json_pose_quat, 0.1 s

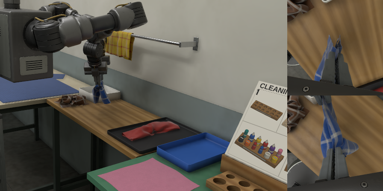R 460 -57 176, 36 25 -90, 70 -71 8, 3. L 538 19 178, 4 -9 -100, 71 -70 9, 4. Base. Camera -589 -1390 598, 70 66 -27, 70 -71 5
{"right": {"position": [0.460, -0.057, 0.176], "rotation": [0.048, -0.897, -0.380, -0.218], "gripper": 0.003}, "left": {"position": [0.538, 0.019, 0.178], "rotation": [0.046, 0.923, 0.383, 0.000], "gripper": 0.004}, "base": [0.000, 0.000, 0.000]}

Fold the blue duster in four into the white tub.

{"right": {"position": [0.460, -0.056, 0.177], "rotation": [0.047, -0.898, -0.381, -0.218], "gripper": 0.005}, "left": {"position": [0.538, 0.021, 0.178], "rotation": [0.048, 0.922, 0.383, 0.000], "gripper": 0.002}, "base": [0.000, 0.000, 0.096]}
